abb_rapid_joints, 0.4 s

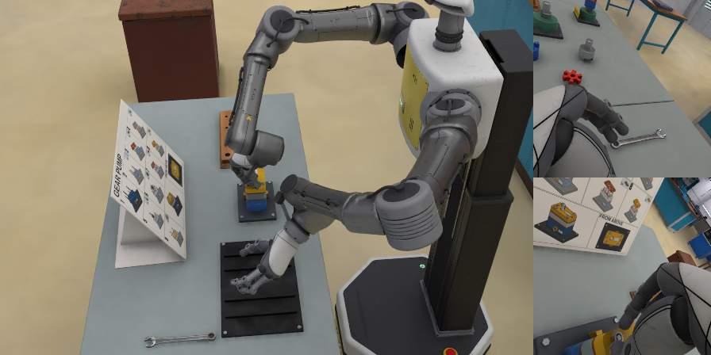R joints 104 11 -105 73 -93 93 -55, 568 40 116, -15 -15 -98, 66 -75 2, 5, tips 17 35 122, 18 67 124, 7 47 75, -10 43 67. L joints 81 83 -99 127 -153 72 7, 596 383 157, 76 -27 -59, -18 -96 21, 68, tips 12 -9 134, 26 -93 135, 7 -93 135, -11 -44 71. Torso joints 765. Base. Camera 554 1336 1279, -2 -75 -66, -100 6 -3
T_ROB_R: MoveAbsJ [103.5,11.4,-105.4,73.4,-92.6,92.8,-55.5], vmax, fine, tool0;
T_ROB_R: g_MoveTo 5.3;
T_ROB_R: Set_thumb [17.1,35.2,122.5];
T_ROB_R: Set_index [18.3,66.8,124.0];
T_ROB_R: Set_middle [6.9,46.7,75.3];
T_ROB_R: Set_ring [-10.5,43.1,67.2];
T_ROB_L: MoveAbsJ [80.7,82.7,-99.4,126.7,-153.4,72.0,7.3], vmax, fine, tool0;
T_ROB_L: g_MoveTo 67.7;
T_ROB_L: Set_thumb [11.7,-8.7,133.9];
T_ROB_L: Set_index [25.8,-92.5,135.5];
T_ROB_L: Set_middle [7.3,-92.6,135.1];
T_ROB_L: Set_ring [-10.7,-43.6,71.2];
Set_torso [765.0];
Set_base [0.0,0.0,0.0];

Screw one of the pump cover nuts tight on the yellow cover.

T_ROB_R: MoveAbsJ [107.8,21.8,-108.1,98.5,-117.2,66.7,-80.5], vmax, fine, tool0;
T_ROB_R: g_MoveTo 0.0;
T_ROB_R: Set_thumb [18.0,38.6,122.5];
T_ROB_R: Set_index [19.1,61.5,124.0];
T_ROB_R: Set_middle [6.9,46.6,80.3];
T_ROB_R: Set_ring [-10.5,43.1,71.2];
T_ROB_L: MoveAbsJ [80.7,82.6,-99.4,126.7,-153.4,72.0,7.3], vmax, fine, tool0;
T_ROB_L: g_MoveTo 68.0;
T_ROB_L: Set_thumb [11.5,-8.2,133.8];
T_ROB_L: Set_index [25.7,-92.6,135.5];
T_ROB_L: Set_middle [7.2,-93.4,135.1];
T_ROB_L: Set_ring [-10.8,-43.2,70.6];
Set_base [0.1,0.0,0.0];
